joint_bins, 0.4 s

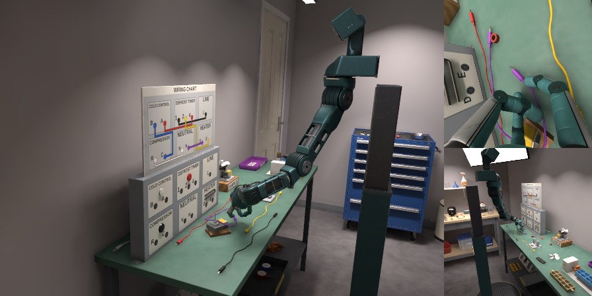R joints -58 32 46 -70 -106 -72, 437 234 897, 34 -46 -82, -49 66 -57, 33, tips 0 30 107, 19 11 153, -19 11 153. Torso joints 775. Base. Camera -61 1586 1504, 38 -90 -21, -92 -40 3

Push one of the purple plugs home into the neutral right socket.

137 127 113 128 143 140 55 128 128 128 128 128 128 128 128 128 128 128 128 128
